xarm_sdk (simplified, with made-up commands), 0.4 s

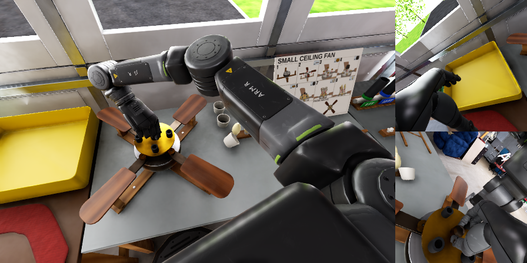R 441 -67 168, -8 -4 -100, -93 -37 9, 10, tips 19 29 124, 15 63 125, 7 45 63, -10 42 56, -22 41 51. L 447 352 324, 0 0 -100, -100 0 0, 96, tips 15 12 123, 21 -106 124, 4 -106 125, -13 -107 122, -28 -104 102. Base. Head -28 52. Camera 62 -32 641, 54 -29 -79, -47 -88 1
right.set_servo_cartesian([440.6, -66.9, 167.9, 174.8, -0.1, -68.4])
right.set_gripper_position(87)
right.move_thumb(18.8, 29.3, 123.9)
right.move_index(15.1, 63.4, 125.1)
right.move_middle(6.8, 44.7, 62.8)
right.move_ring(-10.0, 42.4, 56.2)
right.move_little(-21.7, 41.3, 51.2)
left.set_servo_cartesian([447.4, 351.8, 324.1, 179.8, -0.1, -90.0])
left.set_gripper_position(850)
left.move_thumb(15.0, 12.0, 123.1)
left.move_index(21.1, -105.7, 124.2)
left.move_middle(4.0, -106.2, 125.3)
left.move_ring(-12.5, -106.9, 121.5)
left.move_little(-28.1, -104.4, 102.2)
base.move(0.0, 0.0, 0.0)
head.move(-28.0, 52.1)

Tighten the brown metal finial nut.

right.set_servo_cartesian([441.6, -66.6, 167.6, 175.1, 0.0, -123.2])
right.set_gripper_position(0)
right.move_thumb(20.8, 54.3, 114.9)
right.move_index(20.1, 37.1, 114.1)
right.move_middle(6.8, 44.8, 62.7)
right.move_ring(-10.2, 43.6, 55.6)
right.move_little(-21.1, 40.5, 51.2)
left.set_servo_cartesian([446.8, 351.8, 324.5, 179.9, -0.1, -89.9])
base.move(0.2, 0.0, 0.0)
head.move(-27.9, 52.0)
